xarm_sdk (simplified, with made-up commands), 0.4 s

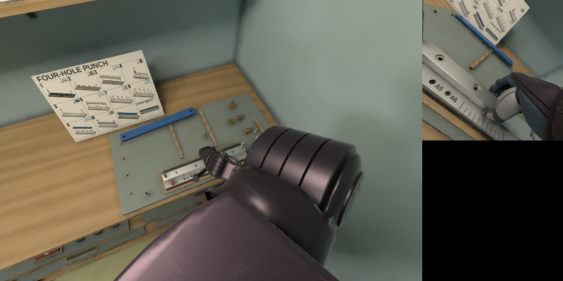R 313 -262 55, 1 -1 -100, 90 -44 2, 23, tips 13 20 104, 20 56 105, 5 56 105, -8 35 47, -18 35 43. Base. Head -48 60. Camera 94 -52 761, 33 -37 -87, -75 -67 0
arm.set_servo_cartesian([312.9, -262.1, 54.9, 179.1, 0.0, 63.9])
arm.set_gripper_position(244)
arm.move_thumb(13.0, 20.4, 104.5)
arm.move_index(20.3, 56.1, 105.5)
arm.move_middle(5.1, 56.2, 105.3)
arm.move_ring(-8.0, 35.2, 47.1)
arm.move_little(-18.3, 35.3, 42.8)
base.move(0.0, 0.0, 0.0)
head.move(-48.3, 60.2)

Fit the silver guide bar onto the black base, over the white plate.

arm.set_servo_cartesian([316.8, -266.3, 66.1, 179.1, 0.0, 63.9])
arm.set_gripper_position(366)
arm.move_thumb(12.9, 14.3, 104.7)
arm.move_index(20.3, 63.9, 105.7)
arm.move_middle(5.1, 63.0, 105.6)
arm.move_ring(-8.1, 34.9, 47.3)
arm.move_little(-18.3, 35.3, 43.8)
base.move(0.0, 0.1, 0.0)
head.move(-48.2, 60.2)
